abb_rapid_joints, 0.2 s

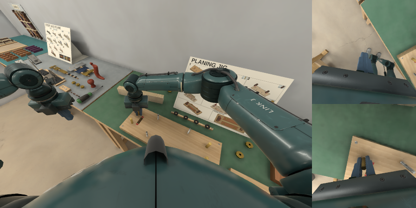R joints 82 -5 -102 68 86 -76 73, 454 96 36, 1 1 -100, 2 -100 -1, 11. L joints 67 82 -70 118 85 -90 46, 365 380 131, 0 1 -100, 18 -98 -1, 0. Torso joints 435. Base. Head 0 49. Camera 106 0 511, 66 0 -75, 0 -100 0
T_ROB_R: MoveAbsJ [82.1,-5.3,-102.0,67.6,86.2,-76.1,73.0], vmax, fine, tool0;
T_ROB_R: g_MoveTo 11.5;
T_ROB_L: MoveAbsJ [67.0,82.2,-69.6,118.0,85.4,-89.6,45.6], vmax, fine, tool0;
T_ROB_L: g_MoveTo 0.0;
Set_torso [435.3];
Set_base [0.0,0.0,0.0];
Set_head [0.0,48.7];

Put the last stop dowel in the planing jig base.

T_ROB_R: MoveAbsJ [80.6,-5.5,-102.9,66.5,85.8,-75.3,72.6], vmax, fine, tool0;
T_ROB_R: g_MoveTo 0.0;
T_ROB_L: MoveAbsJ [67.1,81.9,-69.6,117.6,85.5,-89.9,45.5], vmax, fine, tool0;
Set_base [0.1,0.0,0.0];
